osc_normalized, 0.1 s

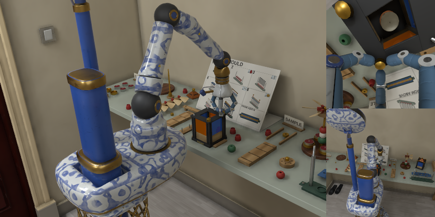R 460 -9 130, -1 -1 -100, 84 55 -1, 24, tips 0 -20 133, 17 10 132, -17 10 132. Base. Camera -680 -1077 891, 55 72 -42, 77 -63 -8

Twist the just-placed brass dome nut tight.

[-0.001, 0.001, 0.003, 0.004, -0.001, 0.355, 0.67, 0.000, 0.000, 0.000, 0.000, 0.000, 0.000, 0.000, 0.000, 0.000, 0.000, 0.000, 0.000]
